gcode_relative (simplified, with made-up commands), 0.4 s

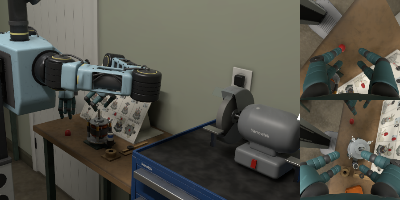R 321 -78 185, -8 41 -91, 98 19 0, 41, tips 19 -27 112, 19 30 115, -19 29 114, -19 -29 114. L 314 140 91, 0 0 -100, 71 71 0, 38, tips 19 27 131, 19 -27 132, -19 -27 132, -19 27 131. Base. Camera -509 -1252 705, 66 68 -32, 73 -68 3

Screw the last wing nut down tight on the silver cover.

T1 G91 G1 X-2.4 Y-2.1 Z13.1 A-4.3 B-1.5 C22.9 S18.8
T1 M100 (thumb) 0.0 7.6 -0.9
T1 M100 (index) 0.0 -8.8 -2.2
T1 M100 (middle) 0.0 -9.0 -1.4
T1 M100 (ring) 0.0 9.5 -1.4
T2 G91 G1 X0.0 Y0.0 Z0.0 A0.0 B0.0 C0.0 S38.1
